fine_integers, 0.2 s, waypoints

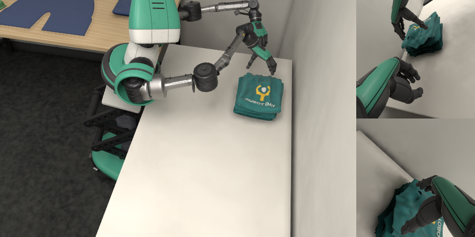R 650 53 126, -2 -17 -98, 99 -17 0, 96, tips 15 -12 123, 21 106 124, 4 106 125, -12 107 122, -28 101 104. L 637 263 86, -3 -19 -98, -34 93 -17, 19, tips 15 -31 124, 21 -64 125, 4 -65 125, -13 -65 121, -28 -67 109. Base. Camera 349 -1288 1268, -5 65 -75, 100 7 0
65009,5306,12619,23060,19463,-1997,9600,1487,-1206,12301,2109,10587,12416,394,10631,12532,-1242,10663,12187,-2755,10132,10388,63678,26273,8642,5182,-30229,2828,1853,1514,-3058,12427,2130,-6365,12525,390,-6456,12515,-1266,-6499,12144,-2782,-6712,10931,0,0,0

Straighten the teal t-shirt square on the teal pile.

64239,4081,13562,23304,18898,-2390,9600,1492,-1220,12332,2061,10575,12462,387,10648,12529,-1237,10683,12181,-2818,10427,10205,63598,25697,9682,6530,-30169,2629,1549,1514,-2958,12427,2130,-6464,12525,390,-6268,12484,-1266,-6590,12145,-2766,-6727,10926,0,22,5
